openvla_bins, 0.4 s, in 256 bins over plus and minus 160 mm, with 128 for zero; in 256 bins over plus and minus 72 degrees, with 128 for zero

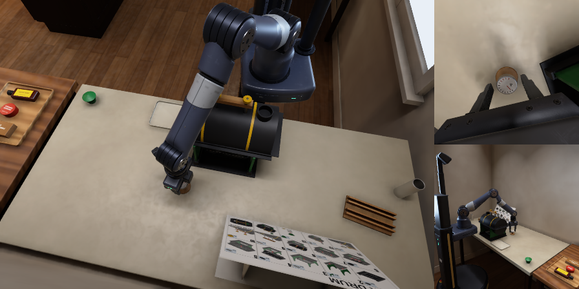R -124 134 863, -2 46 89, 37 -82 44, 62. Base. Camera 1630, 1 -47 -88

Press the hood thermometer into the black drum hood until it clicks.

128 128 129 128 128 128 51 128 128 128
